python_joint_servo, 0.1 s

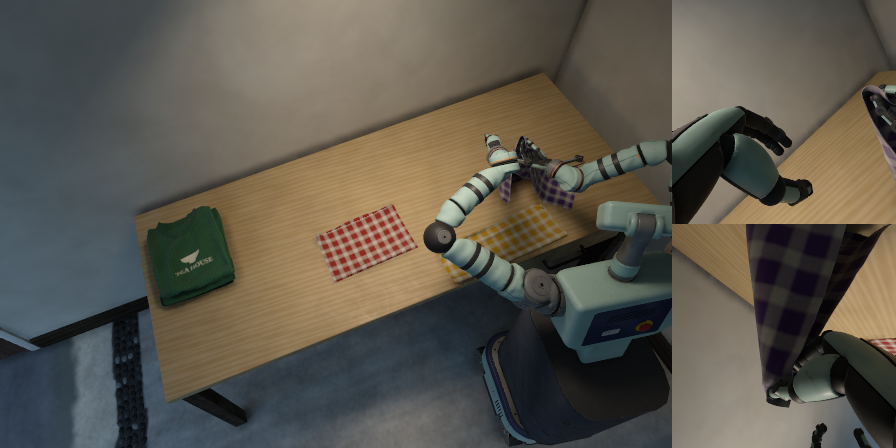R joints 142 39 -119 112 28 -61 -11, 609 54 1090, 86 26 45, 29 47 -83, 0, tips 12 36 105, 18 41 105, 2 43 107. L joints 116 83 -72 115 92 -77 92, 581 188 1120, 33 -18 -93, -94 -1 -33, 40, tips 13 -13 104, 18 -66 105, 4 -66 105. Torso joints 152. Base. Camera -332 757 2394, 51 -1 -86, -18 -98 -9
right.servo_j([2.475, 0.682, -2.074, 1.956, 0.481, -1.069, -0.184])
right.gripper.move(0.000)
right.move_thumb(0.012, 0.036, 0.105)
right.move_index(0.018, 0.041, 0.105)
right.move_middle(0.002, 0.043, 0.107)
left.servo_j([2.031, 1.442, -1.248, 2.002, 1.613, -1.347, 1.601])
left.gripper.move(0.040)
left.move_thumb(0.013, -0.013, 0.104)
left.move_index(0.018, -0.066, 0.105)
left.move_middle(0.004, -0.066, 0.105)
torso.move(0.152)
base.move(0.000, 0.000, 0.000)

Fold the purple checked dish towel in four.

right.servo_j([2.465, 0.699, -2.061, 1.957, 0.457, -1.047, -0.171])
right.move_thumb(0.017, 0.069, 0.087)
right.move_index(0.015, 0.021, 0.094)
right.move_middle(0.004, 0.029, 0.099)
left.servo_j([2.024, 1.452, -1.245, 2.008, 1.609, -1.332, 1.591])
left.move_thumb(0.013, -0.012, 0.104)
left.move_index(0.018, -0.067, 0.105)
